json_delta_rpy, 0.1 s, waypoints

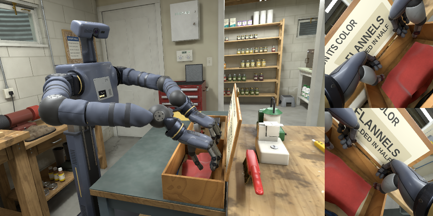R 726 -262 85, 20 2 -98, 93 31 20, 20, tips 15 29 125, 21 64 126, 4 64 125, -12 65 121, -27 67 109. L 699 -103 85, 20 2 -98, -96 22 -19, 20, tips 15 -30 125, 21 -64 126, 4 -64 125, -13 -65 122, -27 -67 110. Base. Camera 865 -845 432, -42 87 -25, 91 42 -7

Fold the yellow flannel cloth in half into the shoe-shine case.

{"right": {"position": {"x": 0.9, "y": 0.4, "z": 16.5}, "rotation": {"roll": -0.1, "pitch": -0.1, "yaw": 0.0}, "thumb": {"thumb_x": 0.0, "thumb_y": -0.4, "thumb_z": -0.5}, "index": {"index_x": 0.2, "index_y": 0.3, "index_z": -0.6}, "middle": {"middle_x": 0.0, "middle_y": -0.1, "middle_z": 0.0}, "ring": {"ring_x": 0.0, "ring_y": 0.4, "ring_z": 0.2}, "little": {"little_x": -0.3, "little_y": -0.7, "little_z": 0.7}}, "left": {"position": {"x": 1.4, "y": 0.1, "z": 15.1}, "rotation": {"roll": 0.0, "pitch": -0.1, "yaw": -0.1}, "thumb": {"thumb_x": -0.4, "thumb_y": 0.7, "thumb_z": -0.4}, "index": {"index_x": 0.2, "index_y": 0.2, "index_z": -0.8}, "middle": {"middle_x": 0.0, "middle_y": -0.2, "middle_z": 0.1}, "ring": {"ring_x": 0.0, "ring_y": -0.1, "ring_z": 0.0}, "little": {"little_x": 0.1, "little_y": -0.1, "little_z": 0.0}}}
